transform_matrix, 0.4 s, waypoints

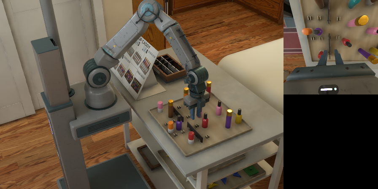R 412 -304 118, 0 1 -100, 100 7 0, 24. Camera -311 -1345 1161, 33 74 -59, 90 -44 -5
matrix: -0.071 0.997 -0.003 0.412 0.997 0.071 0.015 -0.304 0.015 -0.002 -1.000 0.118; gripper: 0.024

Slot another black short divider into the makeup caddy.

matrix: 0.000 1.000 -0.005 0.410 1.000 0.000 0.010 -0.317 0.010 -0.005 -1.000 0.077
